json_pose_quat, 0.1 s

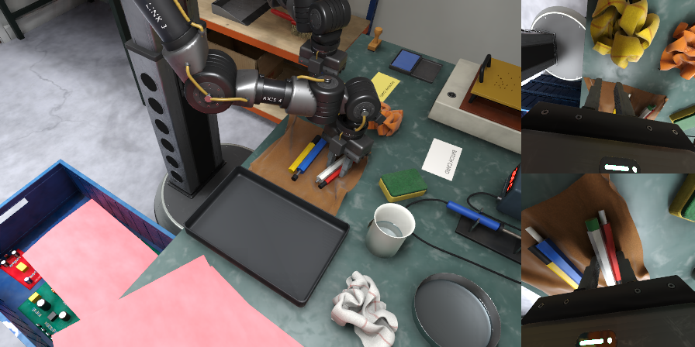R 470 -47 19, -2 -10 -99, 97 -23 0, 32. L 320 103 98, 0 0 -100, 100 -1 0, 23. Base. Camera 637 -634 741, -35 51 -79, 83 56 0
{"right": {"position": [0.470, -0.047, 0.019], "rotation": [0.034, 0.782, 0.620, -0.041], "gripper": 0.032}, "left": {"position": [0.320, 0.103, 0.098], "rotation": [0.000, -0.710, -0.704, -0.001], "gripper": 0.023}, "base": [0.000, 0.000, 0.000]}

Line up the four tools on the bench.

{"right": {"position": [0.470, -0.047, 0.022], "rotation": [0.033, 0.782, 0.621, -0.041], "gripper": 0.029}}
